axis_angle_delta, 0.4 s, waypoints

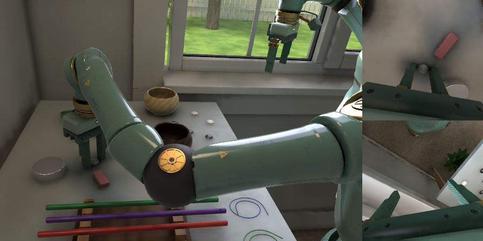R 449 -153 176, 0 0 -100, 0 100 0, 110. L 645 387 15, 0 1 -100, -1 100 1, 33. Camera 177 749 437, 49 -73 -48, -80 -59 8

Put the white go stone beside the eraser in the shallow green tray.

right position: 0.0 0.0 0.0
left position: -0.1 0.0 0.0; rotation: 0.66 0.36 -0.65 0.1; gripper: 1.6
